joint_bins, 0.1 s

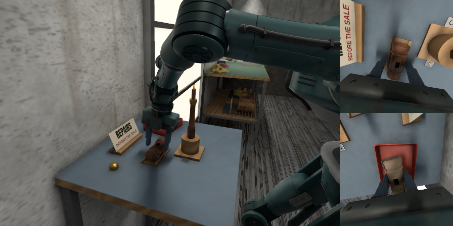R joints 99 14 -124 58 -64 70 126, 588 -138 81, -1 -1 -100, 100 0 -1, 37. L joints 102 17 -126 85 99 -57 154, 520 88 46, 12 0 -99, -99 -1 -12, 54. Torso joints 374. Base. Camera 271 648 390, 32 -88 -35, -94 -35 2

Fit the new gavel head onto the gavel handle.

128 127 126 127 130 128 127 0 126 127 127 125 129 130 127 126 128 128 128 128
